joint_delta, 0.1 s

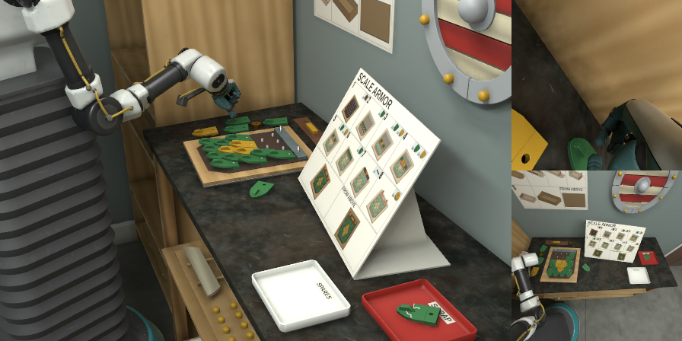R joints 9 3 97 27 -62 -73, 530 -195 25, 46 -20 -86, 48 87 6, 3, tips 18 34 107, 19 60 108, 6 44 74, -10 40 66, -21 39 60. Torso joints 456. Base. Camera -675 -1574 748, 61 66 -44, 72 -69 -4

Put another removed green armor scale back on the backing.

R499500493502507496501t500500500i499500500m500500500r500500499l500501500 B500500500
